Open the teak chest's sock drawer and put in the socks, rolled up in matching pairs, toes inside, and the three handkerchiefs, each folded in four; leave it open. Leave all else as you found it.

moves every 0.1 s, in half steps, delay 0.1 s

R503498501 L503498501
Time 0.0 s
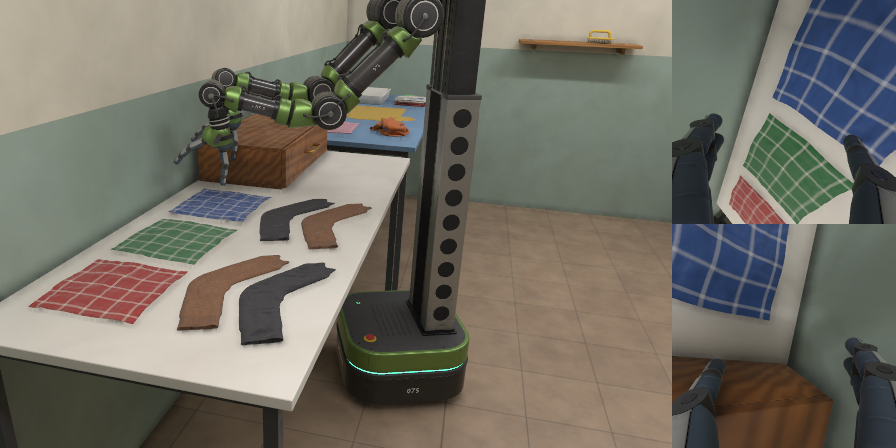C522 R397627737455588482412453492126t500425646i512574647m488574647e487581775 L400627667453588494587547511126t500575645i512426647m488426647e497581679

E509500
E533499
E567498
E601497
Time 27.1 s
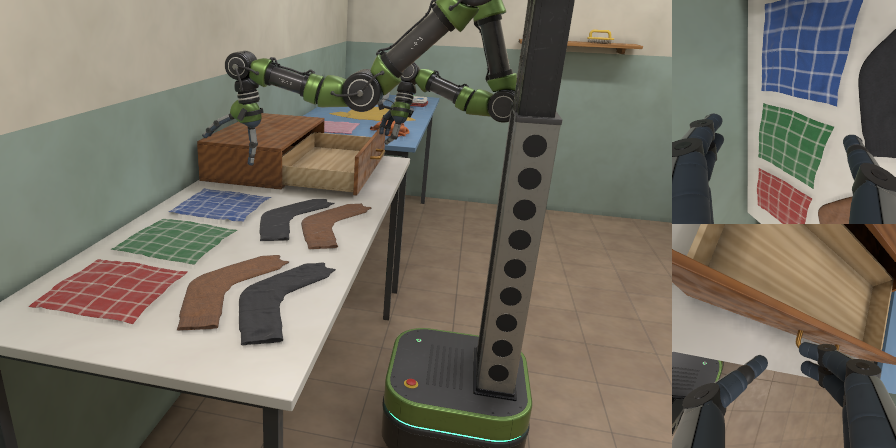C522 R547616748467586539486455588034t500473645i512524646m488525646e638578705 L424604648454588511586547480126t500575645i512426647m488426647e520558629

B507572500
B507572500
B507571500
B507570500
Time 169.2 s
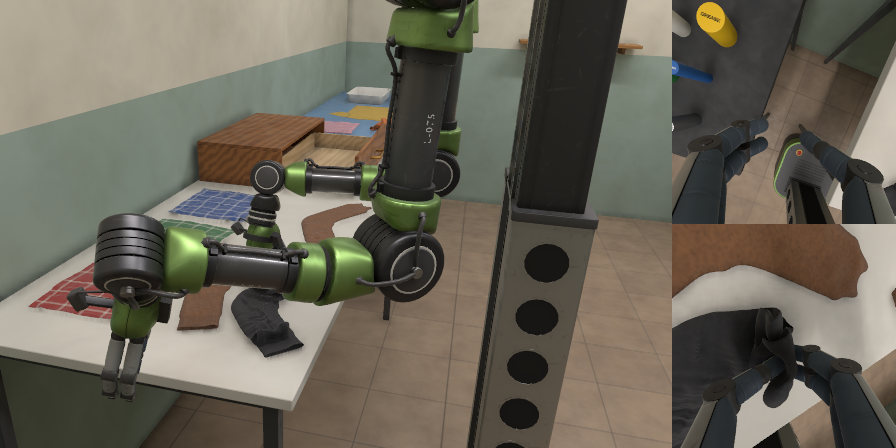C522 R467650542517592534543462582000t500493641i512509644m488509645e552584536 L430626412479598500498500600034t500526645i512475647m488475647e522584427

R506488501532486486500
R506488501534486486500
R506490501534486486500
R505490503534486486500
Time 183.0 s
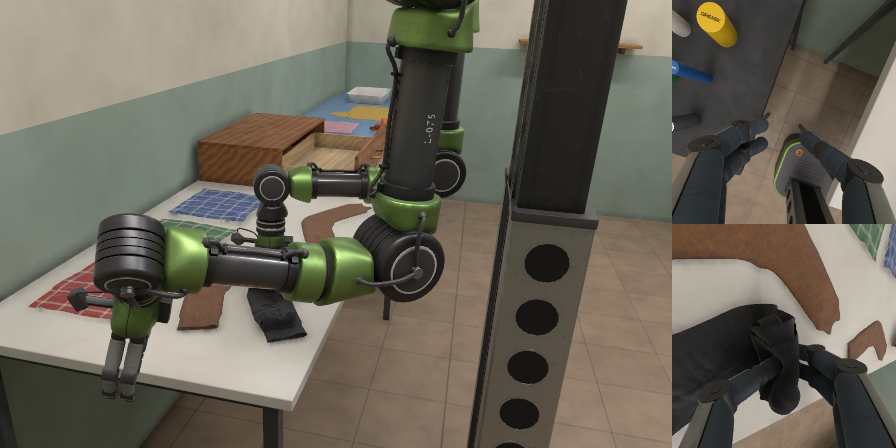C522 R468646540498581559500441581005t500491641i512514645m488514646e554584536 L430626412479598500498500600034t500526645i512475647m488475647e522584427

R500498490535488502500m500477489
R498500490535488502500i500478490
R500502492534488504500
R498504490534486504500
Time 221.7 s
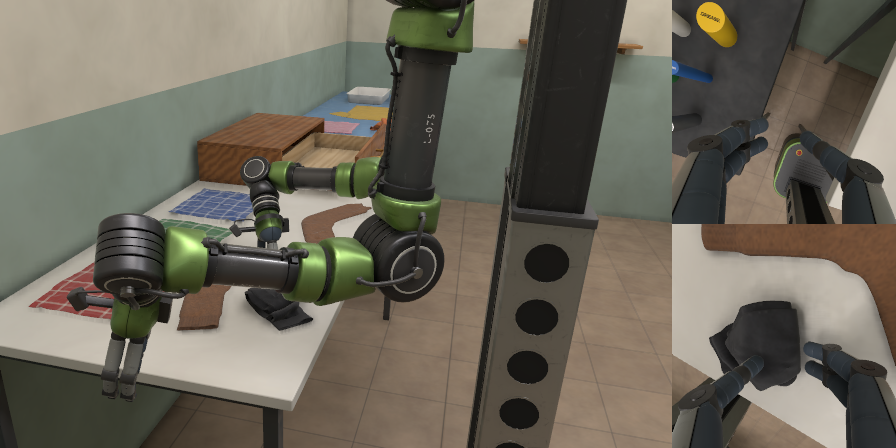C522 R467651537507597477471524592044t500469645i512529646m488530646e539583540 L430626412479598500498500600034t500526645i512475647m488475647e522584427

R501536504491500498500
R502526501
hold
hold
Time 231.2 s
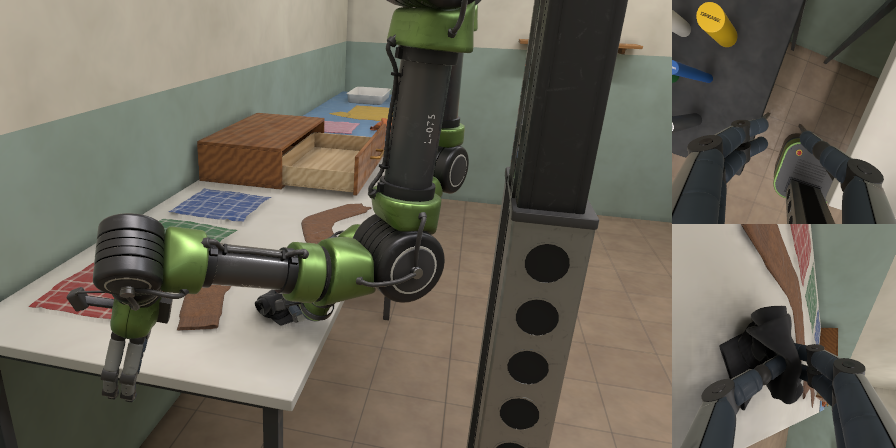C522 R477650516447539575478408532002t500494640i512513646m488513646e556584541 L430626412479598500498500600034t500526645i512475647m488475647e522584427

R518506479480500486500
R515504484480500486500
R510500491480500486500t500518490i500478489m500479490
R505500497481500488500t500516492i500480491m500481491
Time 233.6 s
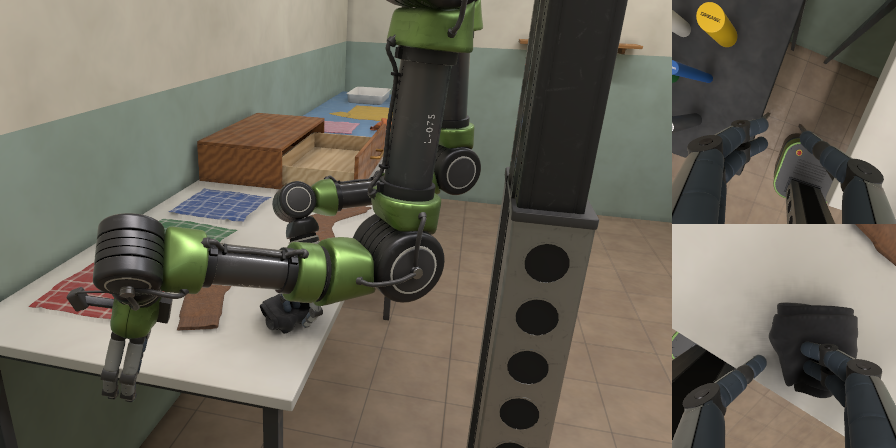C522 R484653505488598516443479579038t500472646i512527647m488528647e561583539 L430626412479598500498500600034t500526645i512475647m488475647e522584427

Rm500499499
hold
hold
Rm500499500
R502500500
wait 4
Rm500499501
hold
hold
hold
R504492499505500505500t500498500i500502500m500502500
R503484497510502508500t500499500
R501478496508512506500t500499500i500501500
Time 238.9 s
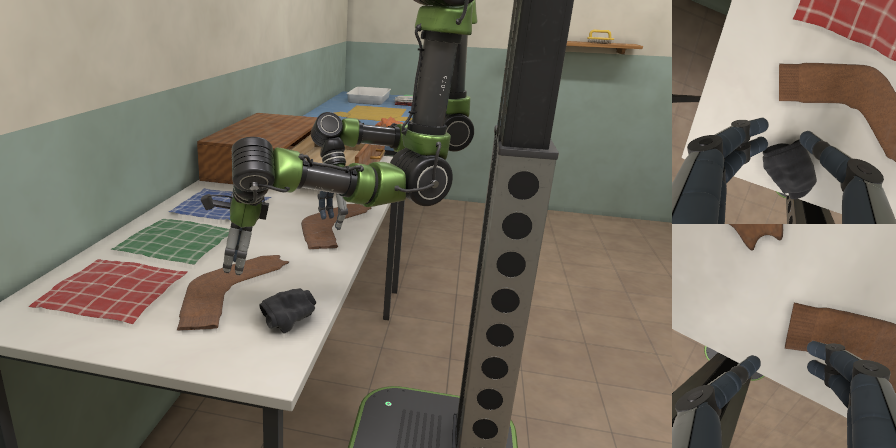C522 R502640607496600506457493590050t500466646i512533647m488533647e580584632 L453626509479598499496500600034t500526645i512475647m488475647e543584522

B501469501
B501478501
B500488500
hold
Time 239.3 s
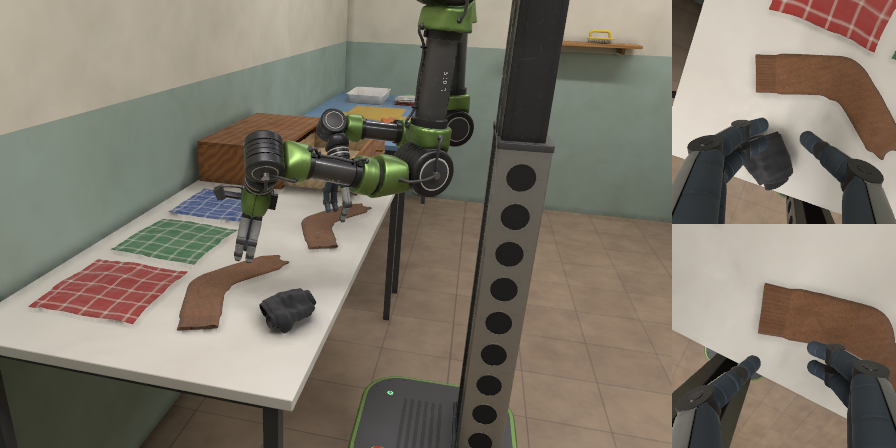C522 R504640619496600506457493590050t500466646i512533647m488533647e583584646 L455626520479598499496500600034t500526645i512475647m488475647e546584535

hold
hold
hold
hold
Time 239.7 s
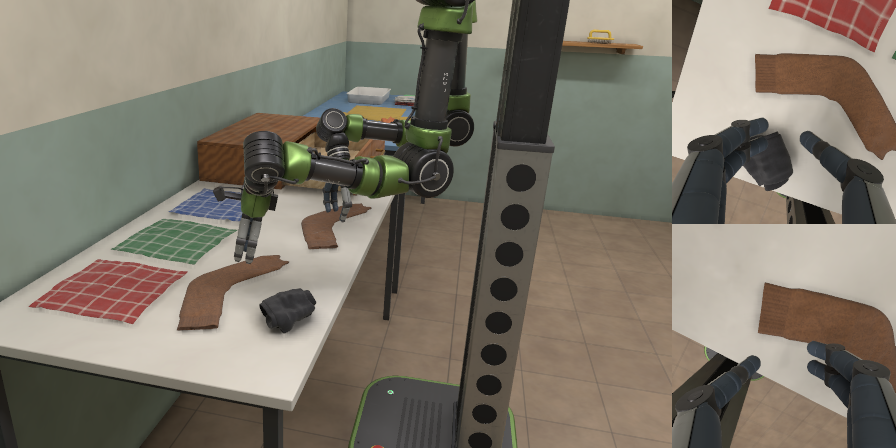C522 R504639618496600507457492590050t500466646i512533647m488533647e583584647 L455626519479598500496500600034t500526645i512475647m488475647e546584536

hold
R495500495498506500500t500501500i500499500 L498502500
R486498485498512500500m500499500 L495506497500500498500t500499500i500501500m500501500
R473500473498522500500t500505499i500496499m500496499 L490512492499498496500
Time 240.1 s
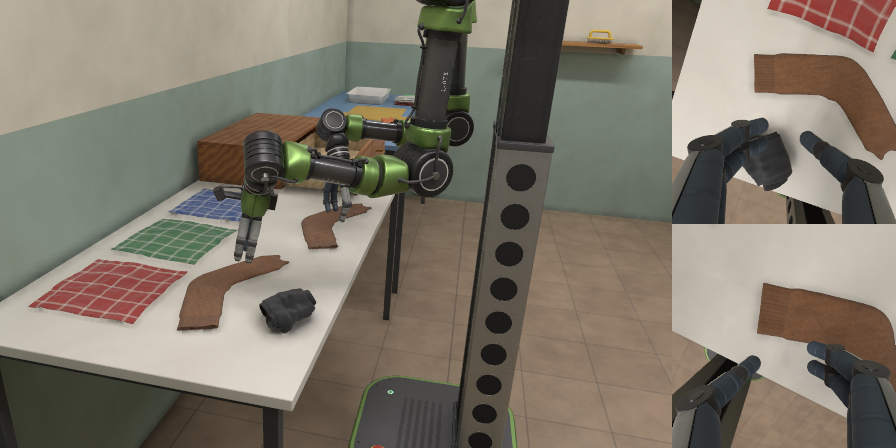C522 R504640618496600506459493591050t500466646i512533647m488533647e583584647 L455626520479598499496500600034t500526645i512475647m488475647e546584536

R465500465498528500500t500503500i500497500m500497500 L485518489501498496500
R458502460496536499500t500508499i500493499m500493499 L479522488501498496500
R453502455496540499500t500502500i500497500m500498500 L477524487501498494500i500501500
R451504454494542499500t500507498i500494499m500494499 L477526487501498494500t500499500
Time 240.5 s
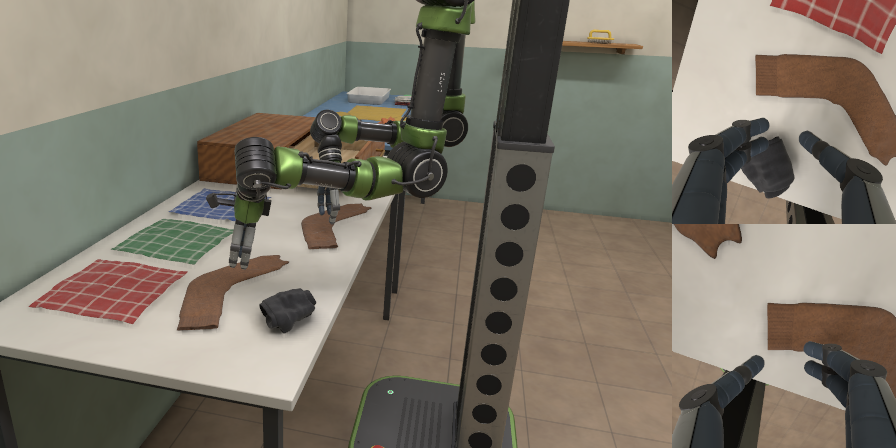C522 R497640612498600505474494597040t500471645i512528646m488528646e579584646 L452629518482598500495499600032t500525645i512476647m488476647e543584535

R451504454494542501500t500501500i500499500m500499500 L475526487501498494500
R453506455494544501500t500505499i500497499m500496499 L477526487501498494500t500496499i500503499m500503499
R453508457496544501500t500500501i500499500m500499500 L475526487499498494500t500500501i500501500m500501500
R454508461496544499500t500505499i500495499m500495499 L477526487499496494500t500495499i500504499m500504499
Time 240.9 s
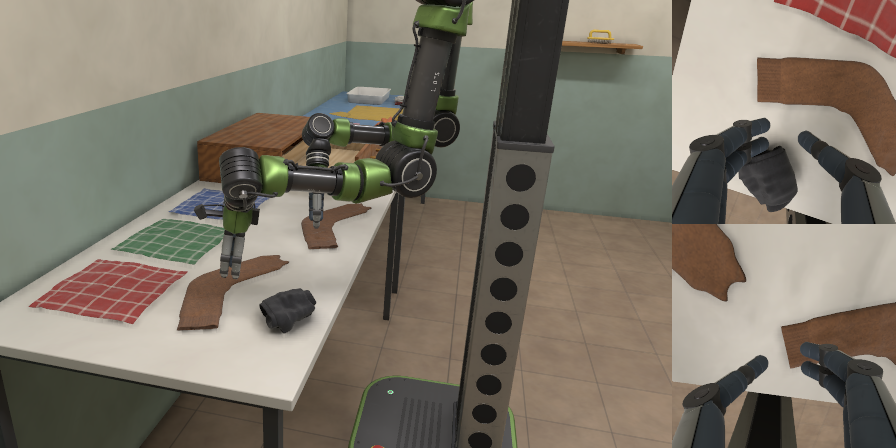C522 R489641605499600503499497600033t500475644i512525646m488525646e573584645 L448634516486599500494499600029t500523645i512477646m488477646e537583532

R457508463494544499500t500500501i500499501m500499501 L475526487499496494500t500501500i500499500m500499500
R459508462494544501500t500504499i500497500m500497500 L475526487501496494500t500499500i500501500m500501500
R459510464496542501500t500511497i500492498m500492498 L475526487501498494500i500499500m500499500
R461512466498542502500t500502500i500498500m500498500 L477526487501498494500t500496499i500503500m500502500
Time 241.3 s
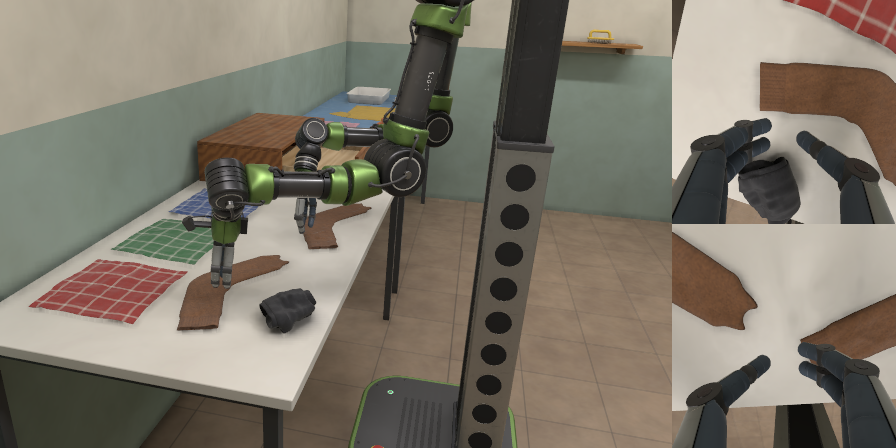C522 R481643598500600500525500597028t500478644i512523646m488523646e568584643 L443639514490600499492500600027t500522645i512478646m488478646e531582530

R462512468498544502500t500506499i500495499m500494499 L477526487501498494500t500499500i500501500m500501500
R464514467500544502500t500494503i500503502m500503502 L477526487501498494500t500496499i500503500m500503500
R464516469500544500500t500496502i500502501 L477526489501498494500t500501501i500500501m500501501
R467518471500544500500i500502501m500503501 L475526489499498494500t500497500i500502500m500502500
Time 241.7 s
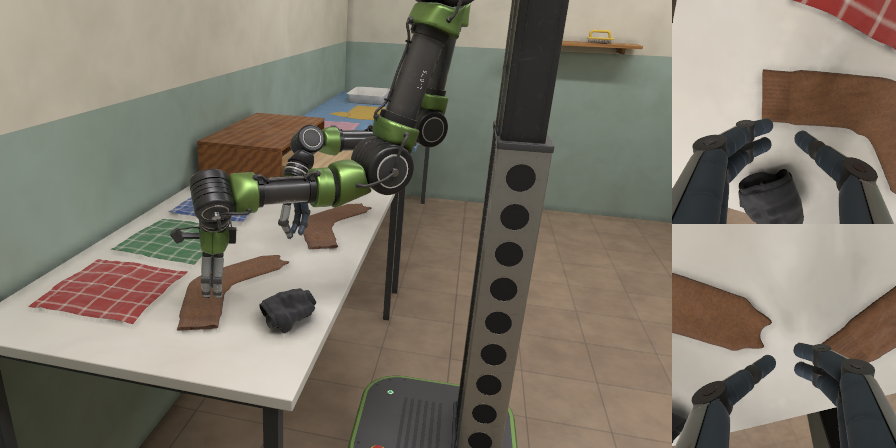C522 R474645592500600500548500588021t500481644i512520646m488519646e563583641 L439644511494600500491500600023t500520645i512480646m488480646e525580527

R467520473498544502500t500499500m500500501 L475524487499498494500t500501500i500499500m500499500
R470520476498540502500i500499500m500499500 L477524489499498494500t500501500i500501500m500501500
R475518479498536502500i500501500m500499500 L479520488501498496500i500499500m500500501
R480514484500530500500t500504499i500498500m500497499 L484516491501498496500
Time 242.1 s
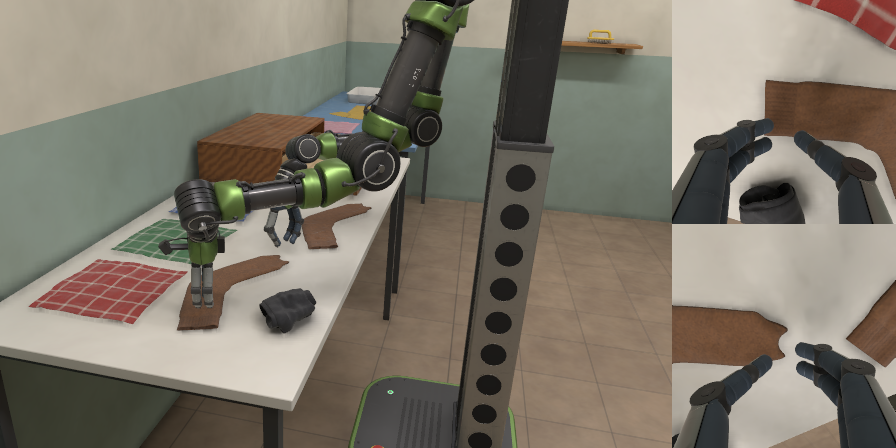C522 R469649587500600500568500573025t500479645i512520646m488520647e559582638 L435648509498600500490500599023t500520645i512480646m488480646e518577524

R487512489500524500500t500499500i500501500m500499499 L488512494
R492506492t500504499i500496499m500496499 Lm500500499
Rt500499500i500499500m500501500 Lm500500499
Rt500500501 Li500501500
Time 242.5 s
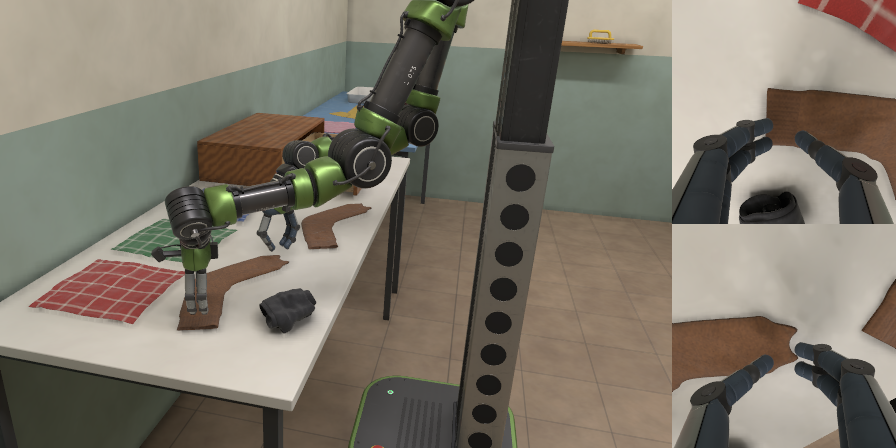C522 R466651585500600500577500564021t500481645i512519646m488518646e556582636 L432650508500600500489500599024t500521645i512480646m488481647e513575523

Ri500501501 L502498502
Rt500499501
hold
R502506502 L500504502
R500518502 L500516502
R498528500 L498526502
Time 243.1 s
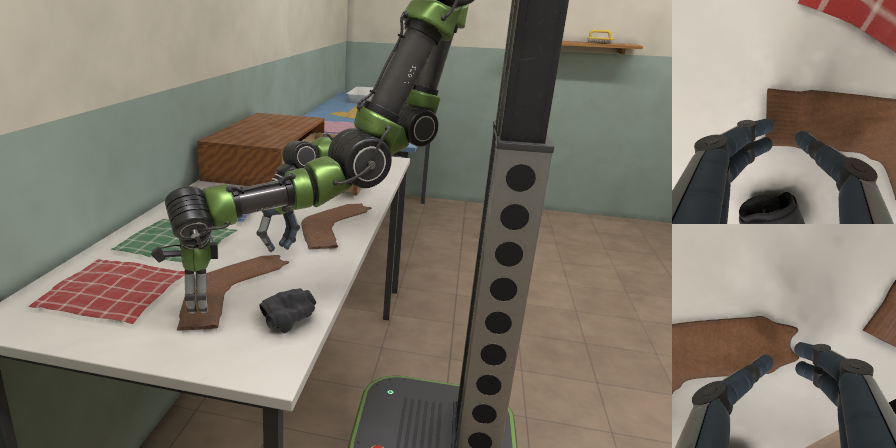C522 R466651585500600500577500564023t500480646i512520647m488519646e556582636 L432651508500600500489500599023t500521645i512481646m488480646e513575522

R498534500 L498532502
R498532500 L499534504
R498530500 L501530504
R500522502 L502522502
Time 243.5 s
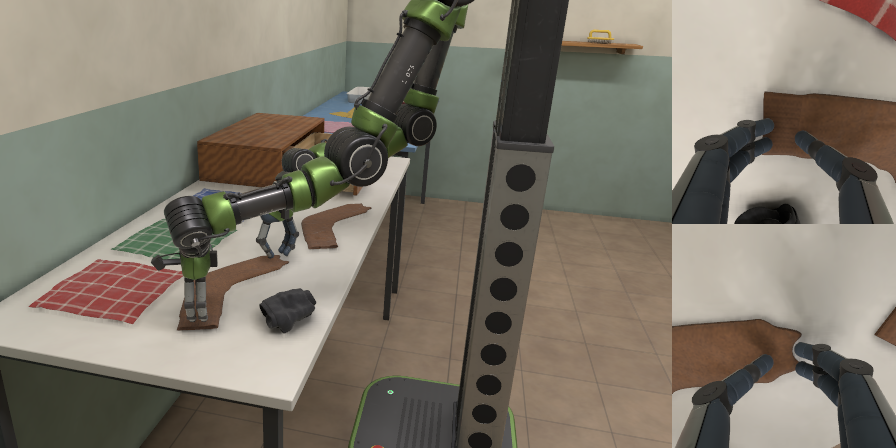C522 R465656585500600500577500564023t500480646i512520647m488519646e554581635 L432656508500600500489500599023t500521645i512481646m488480646e511574522

L502510502
hold
hold
Li500499500
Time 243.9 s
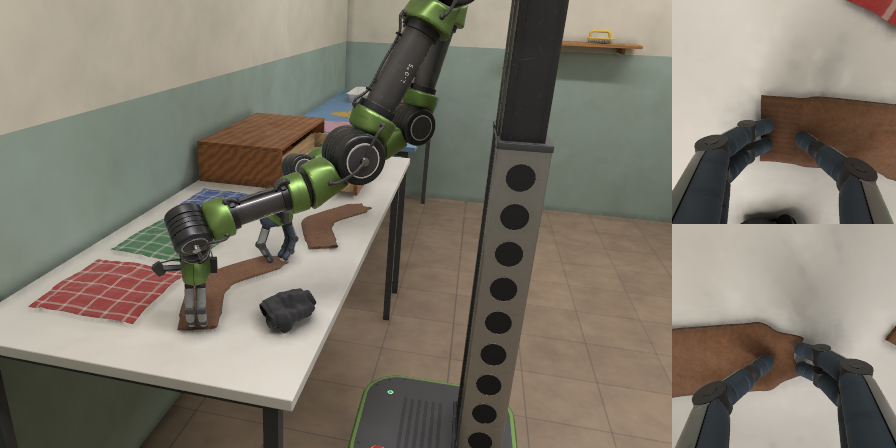C522 R465659585500600499577501564023t500480646i512520647m488519646e553581635 L432659508500600500489500599023t500521645i512481646m488481646e510573521

R502502502 Lm500500501
hold
Rt500499500 Lt500500501
Rt500501500i500497500m500498501 Lt500498500i500502500m500502500
R502502500t500509497i500493498m500494499 L503502503t500489496i500508498m500509497
R500502498t500518493i500486495m500487496 L501502506t500478490i500517494m500518493
R500502498t500528486i500478491m500479491 L502500508t500470484i500524490m500524489
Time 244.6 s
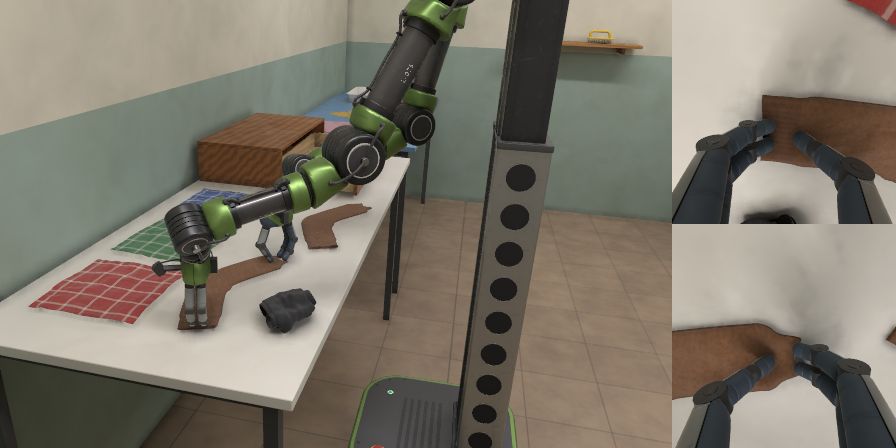C522 R465659585500600499577501564015t500484644i512516646m488517646e553581634 L432659508500600500489500599014t500515644i512484645m488485645e510573521

R498500498t500525485i500479490m500479490 L502498508i500520491m500520491
R497498497t500518490i500483493m500484493 L502496508t500486493
R497498497 L502496508i500512495m500513495
R497498497 L502498508m500513495
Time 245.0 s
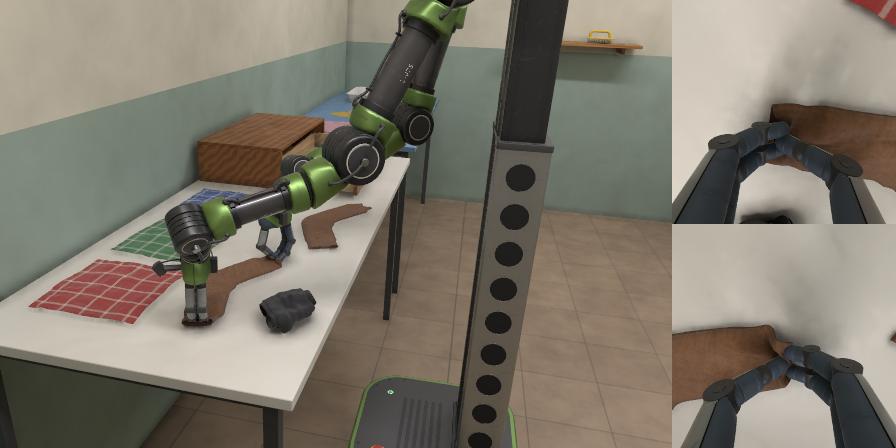C522 R464659584500600500577500564000t500496639i512508643m488508643e552581634 L432659510500600500489500599000t500500637i512497641m488496641e510574522

R497498497t500518490i500483492m500484492 L502498508t500487493i500513495m500514494
R497498497t500519489i500482491m500483492 L502498508t500486492i500513494m500515493
R497498497 L502498508i500514494
L501498506t500485491i500514493m500515492
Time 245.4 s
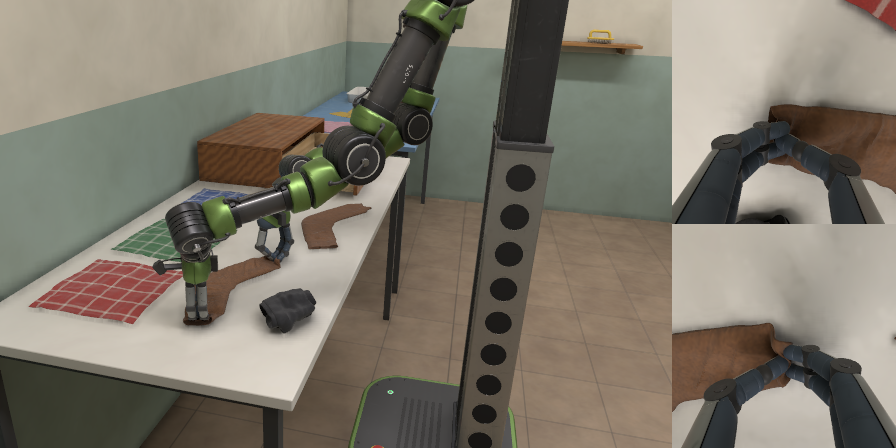C522 R463659583500600500577500564000t500496640i512508644m488508644e551580633 L432659511500600500489500599000t500500638i512497642m488497642e510574522

Lm500516492
Lt500484491i500514492
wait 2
Lt500484490i500515492
Lm500517491
L502498500
Lt500483490
hold
L502498500
Lt500483489i500516492
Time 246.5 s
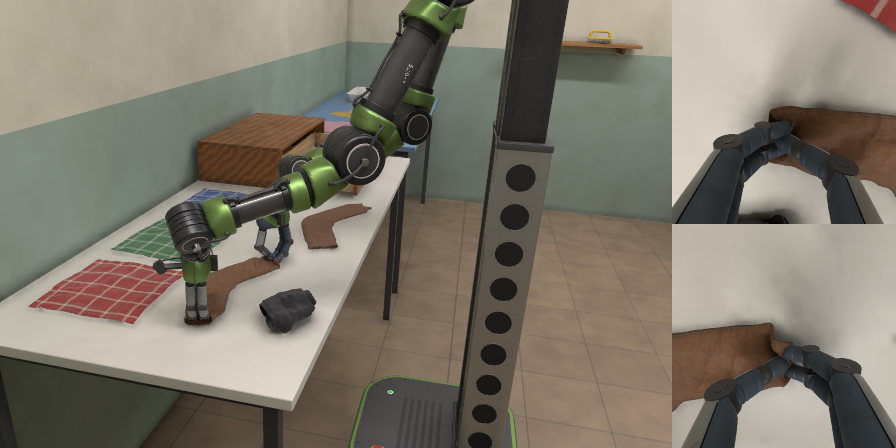C522 R463659583500600500577500564000t500496640i512508644m488508644e551580633 L431659511500600500489500599000t500499640i512498643m488497643e510574522

Lm500518491
Li500516491
L502496502t500485491i500514492m500516492
L502490502t500495498i500505497m500507497
L502484502t500508504i500494502m500495502
L502482502t500513505i500490503m500490503
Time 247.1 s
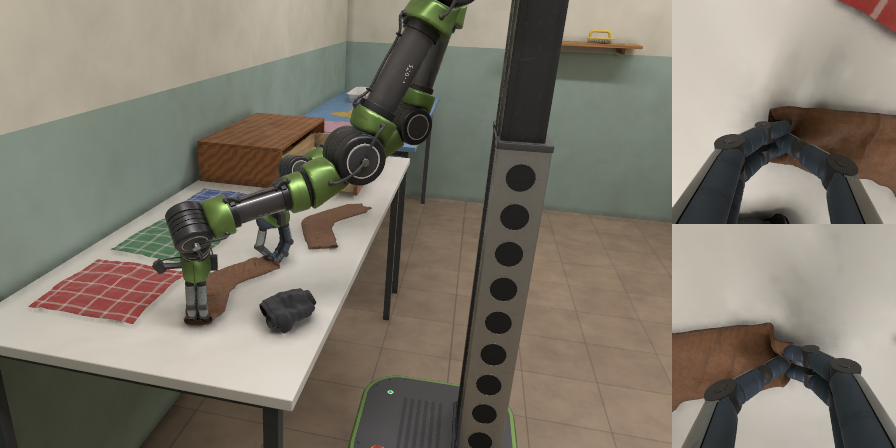C522 R463659583500600500577500564000t500496640i512508644m488508644e551580633 L431658511500600500489500599000t500500640i512497644m488497644e510574522

L502482502t500515505i500489503m500488502
L502486502m500491501
L502488502t500508501i500492500m500492500
L502490502i500495500
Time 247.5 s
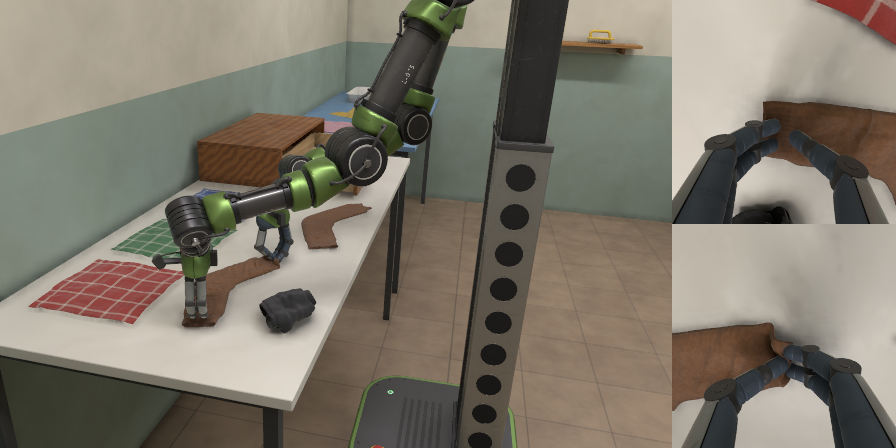C522 R463659583500600500577500564000t500496640i512508644m488508644e551580633 L431656511500600500489500599012t500515646i512487647m488486646e511574523

L502490502t500506500i500494500m500494500
L502490502
L502490502t500506500i500494500m500495500
L502490502m500496500
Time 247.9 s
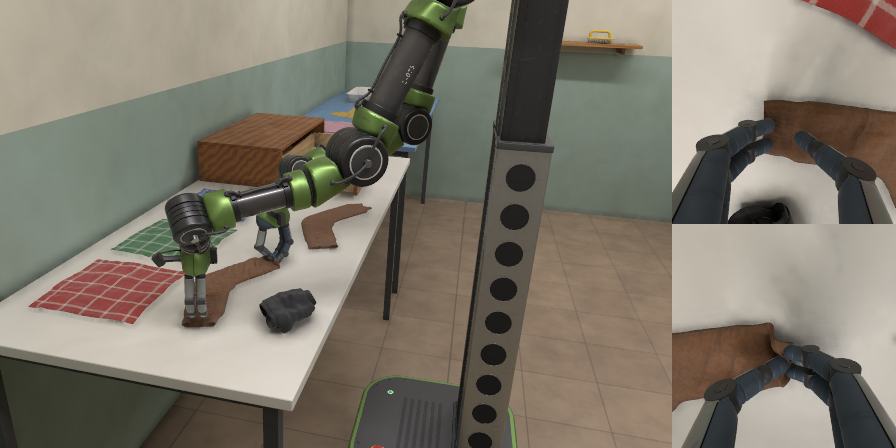C522 R463659583500600500577500564000t500496640i512508644m488508644e551580633 L431654511500600500489500599024t500521646i512481647m488480646e512575523

L502492502
hold
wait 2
L505506503
L510516506502500500500
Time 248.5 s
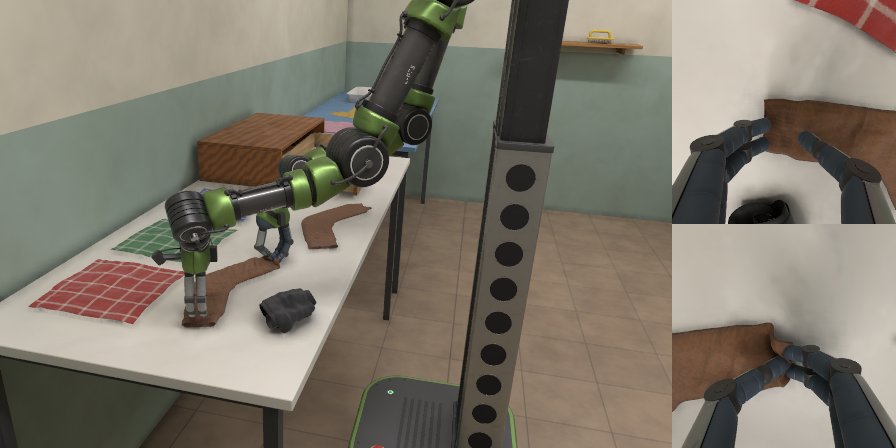C522 R463659583500600500577500564000t500496640i512508644m488508644e551580633 L431654511500600500489500599030t500524645i512477647m488477646e512575523

L512524508504500501500
L512524508506500501500
L510516506
hold
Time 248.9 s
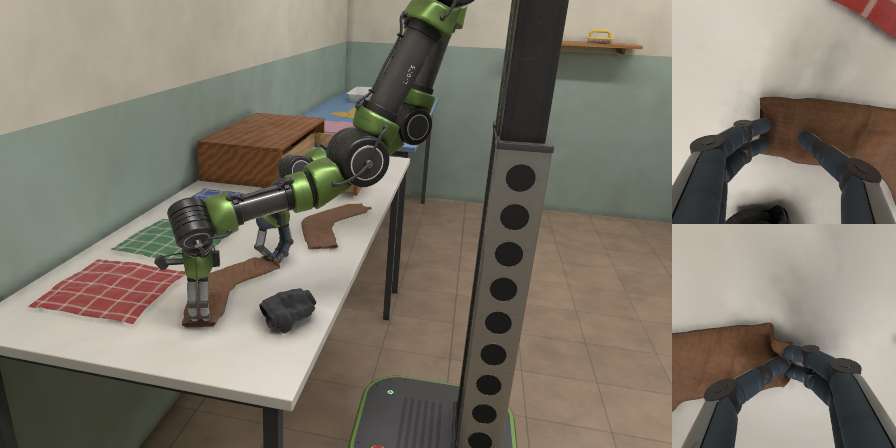C522 R463659583500600500577500564000t500496640i512508644m488508644e551580633 L433657512500600502489498599030t500524645i512477647m488477646e512575523

hold
L502500502
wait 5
L502500502
Lm500500501
L502502502
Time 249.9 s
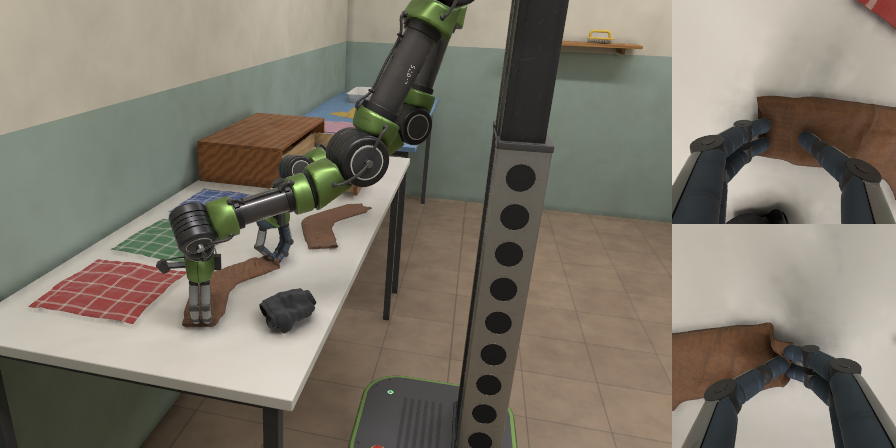C522 R463659583500600500577500564000t500496640i512508644m488508644e551580633 L433658512500600503489497599030t500524645i512477646m488477647e512575523

hold
L502500502
hold
Lt500495500i500504500m500505500
hold
L502502502t500495500i500504500m500505500
Lt500495500i500504500m500505500
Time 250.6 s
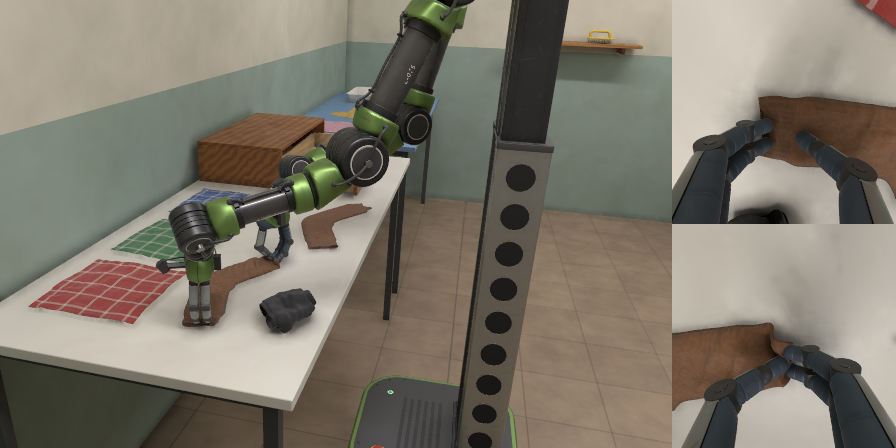C522 R463659583500600500577500564000t500496640i512508644m488508644e551580633 L433658512500600503489497599023t500520645i512480646m488481647e512575523

Lt500495500i500504500m500505500
Lt500495500i500504500
Lt500495500i500504500m500504500
Lt500495500i500504500m500504500
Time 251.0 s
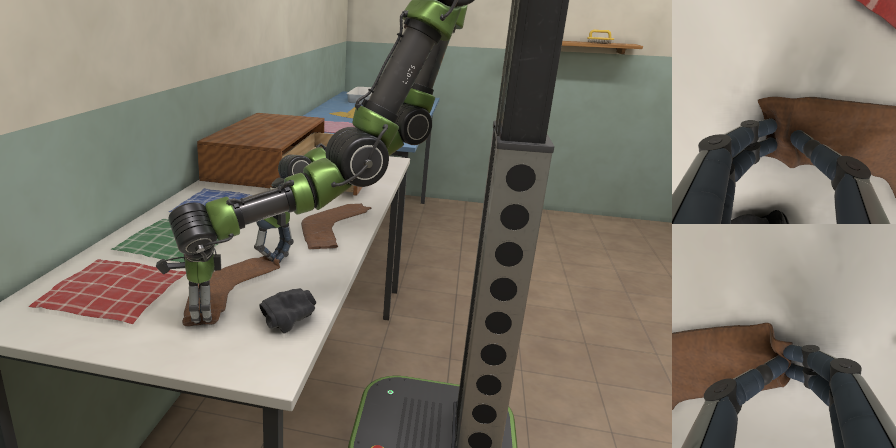C522 R463659583500600500577500564000t500496640i512508644m488508644e551580633 L433659512500600503489497599013t500515646i512484646m488486646e512575523

Lt500495500i500504501m500504501
Lt500495500i500504501m500504501
Lt500495500i500504500m500504500
Lt500494500i500505500m500505500
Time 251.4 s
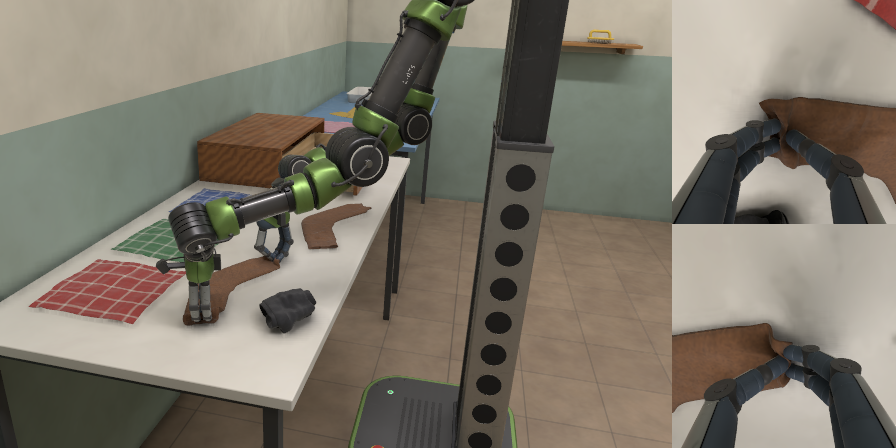C522 R463659583500600500577500564000t500496640i512508644m488508644e551580633 L433658512499600503489497599004t500510646i512489647m488491647e512575523

Lt500494500i500506500m500505500
Lt500493499m500505500
Lt500499499i500506500m500507500
L504502501i500508499m500502499
Lt500496498i500506498m500503498
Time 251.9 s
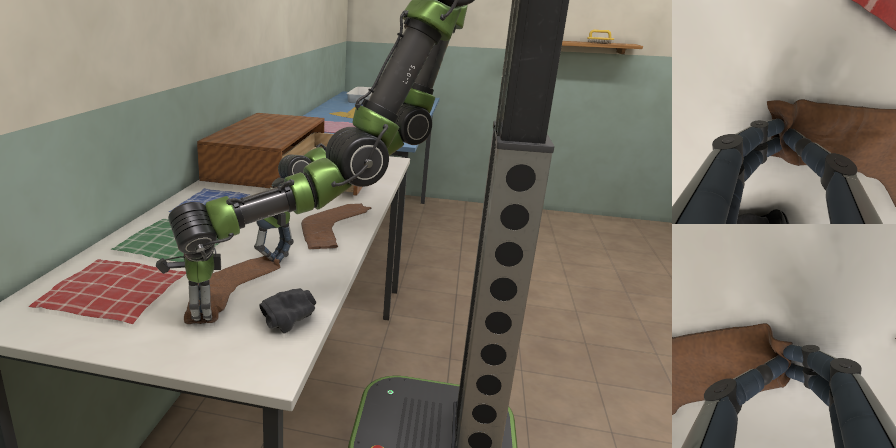C522 R463659583500600500577500564000t500496640i512508644m488508644e551580633 L433658512499600503489497599000t500508647i512492648m488493648e512575523

L503502503t500483492i500511494m500511494
R500498502 L503500503t500471484i500518489m500520489
Lt500465477i500525485m500527485
hold
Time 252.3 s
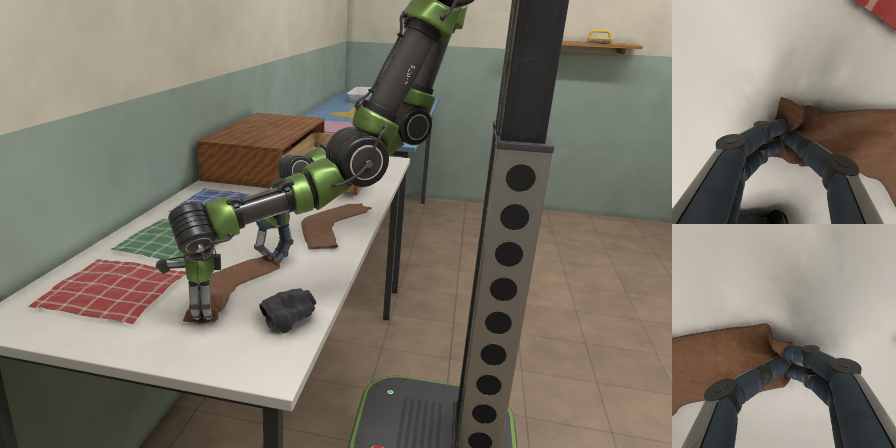C522 R463659583500600500577500564000t500496640i512508644m488508644e551580633 L433658512500600503489497599000t500508646i512495647m488494647e512575523

Li500524486
Lm500526485
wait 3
R502490500 L502490502
R502480500 L502480502
R502466498 L502466502
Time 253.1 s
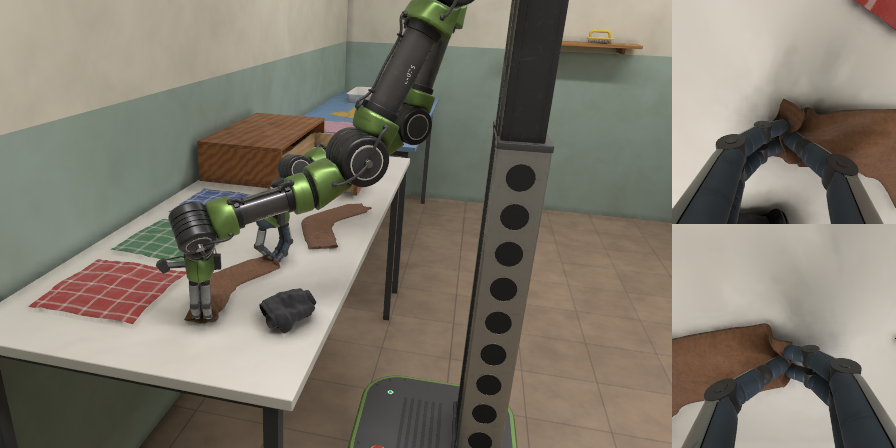C522 R463658583500600500577500564000t500496640i512508644m488508644e551580633 L433658512500600503489497599000t500507646i512496646m488494647e512575523

R502454498 L503452503
R502436500 L504436507
R503424503 L505424511
R507416511 L508416517
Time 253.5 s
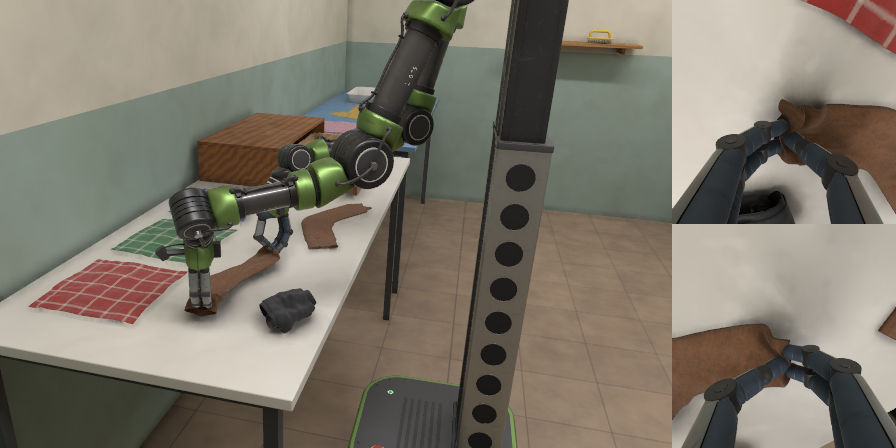C522 R463650583500600500577500564000t500496640i512508644m488508644e552581634 L433650513499600503489497599000t500507646i512496646m488494647e514576524

R511412522 L512412524
R518414535 L518416535
R523422548 L523424548
R531444563 L531444563500498500500
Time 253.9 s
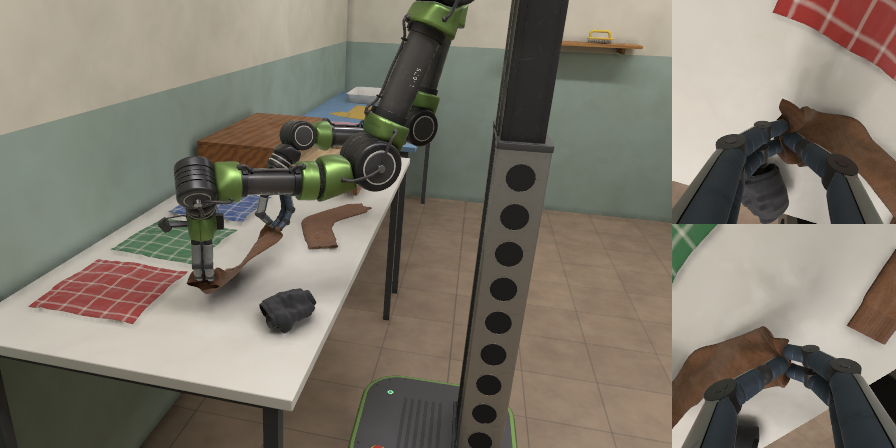C522 R464636586500600499577501564000t500496640i512508644m488508644e555582636 L435636517499600503489497599000t500507646i512496646m488494647e519578526

R536464578 L536464576
R540482585502498500500 L540482585500496500500
R539488590502496500500 L541488589
R539492590 L541492589500496500500
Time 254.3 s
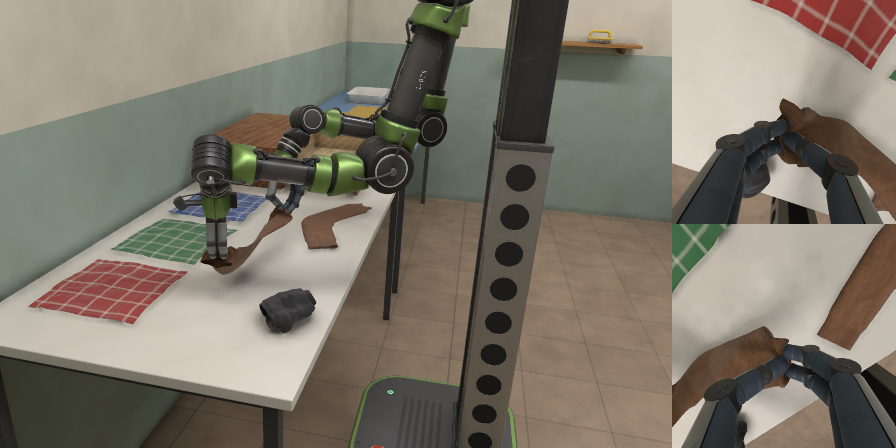C522 R470630599500600500577500564000t500496640i512508644m488508644e563583641 L440630529499600502488498599000t500507646i512496646m488494647e526581531

R539494592 L540492587
R539496592500498500500 L540494587500498500500
R541496589500498500500 L542494587500498500500
R541496589 L541496589
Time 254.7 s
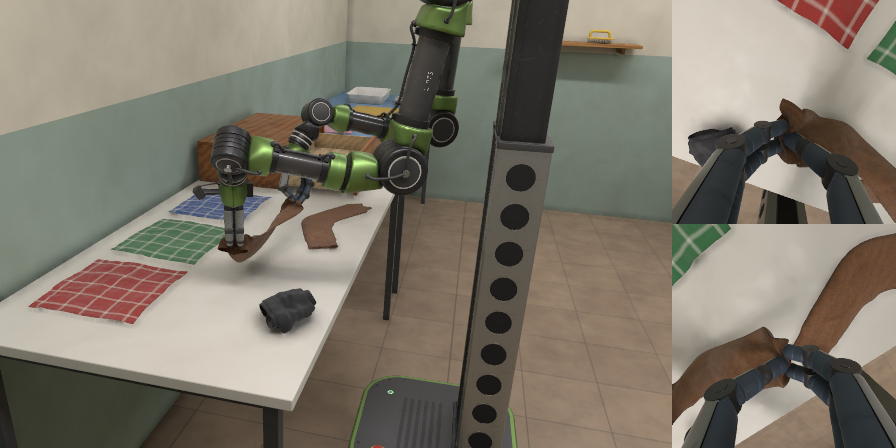C522 R476629614500600500576500565000t500496640i512508644m488508644e572584645 L447629544499600502486498599000t500507646i512496646m488494647e534583535

R541496589500498500500 L541496589500498500500
R539496590500498500500 L540496587500498500500
R539498590 L540496587500498500500
R539498590502496500500 L540498587500498500500
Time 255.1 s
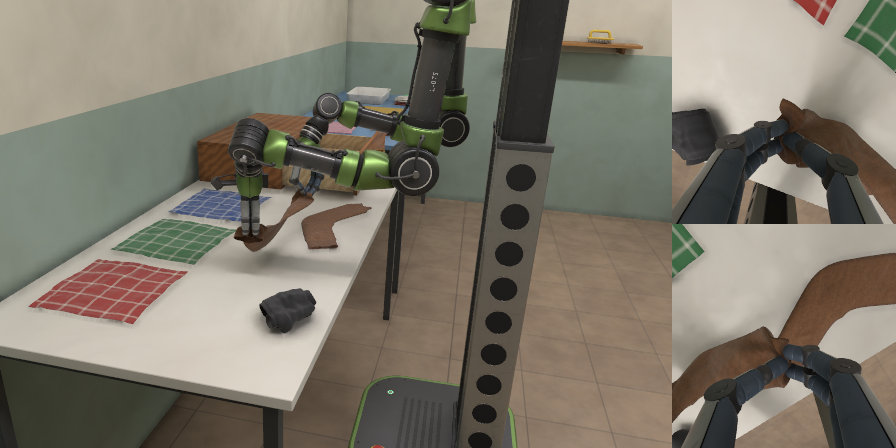C522 R483629629500600499575501566000t500496640i512508644m488508644e581584646 L454629558500600501485499599000t500507646i512496646m488494647e542584538

R539498590 L540498587500498500500
R539498590 L540498587500498500500
R539498590 L540496587500498500500
R539498590500498500500 L540498587500496500500
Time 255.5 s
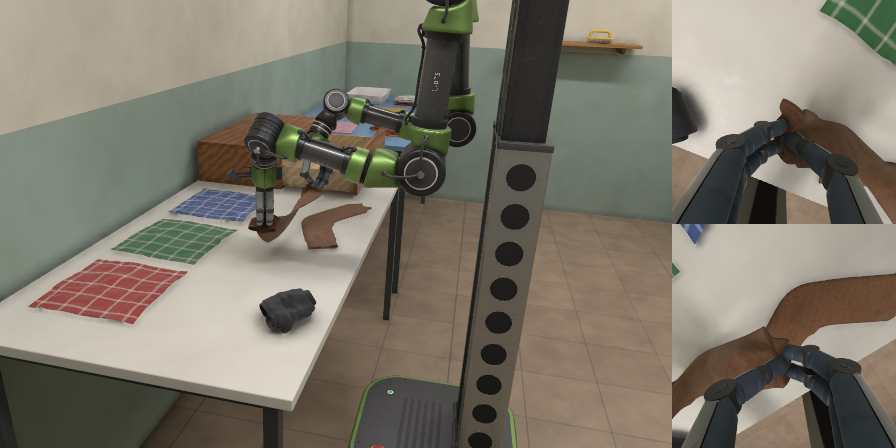C522 R489628644500600499574501567000t500496640i512508644m488508644e586583644 L460628573500600500484500599000t500507646i512496646m488494647e547584538

R539498590 L538498588
R539498590502498500500 L538498588
R538500588502498500500 L538498588
R536500588 L538500588
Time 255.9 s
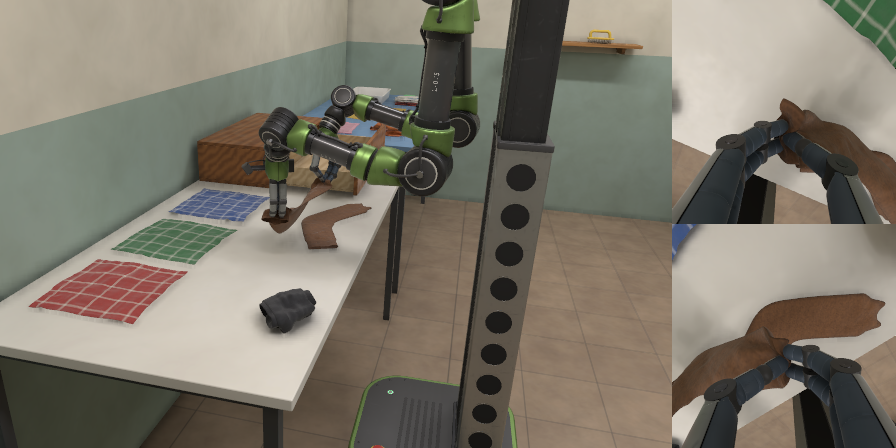C522 R495628659499600499573501568000t500496640i512508644m488508644e588583640 L466628588500600500482500598000t500507646i512496646m488494647e549584538

R537502590 L538500588
R537502590 L538502588
R539502590 L536502588
R535502584 L535502584
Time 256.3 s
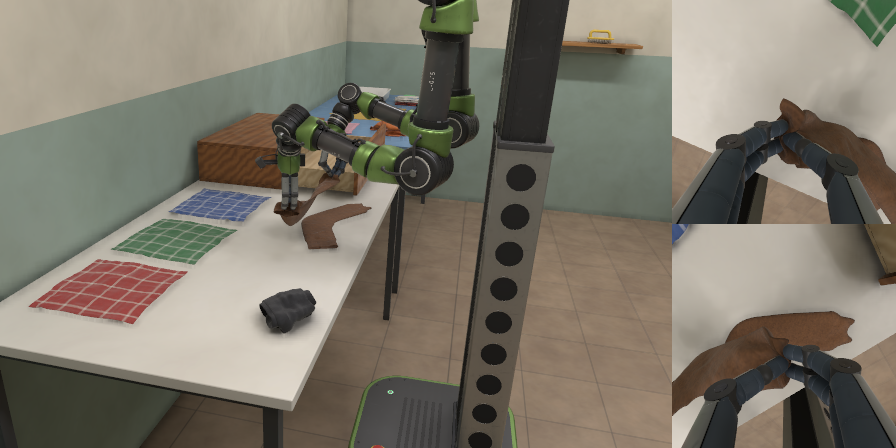C522 R501629674499600499573501569000t500496640i512508644m488508644e585583638 L472629603500600500482500598000t500507646i512496646m488494647e548584539

R534504578 L532504579
R530504569 L530504567
R526504560 L523502558
R520502545 L518502545
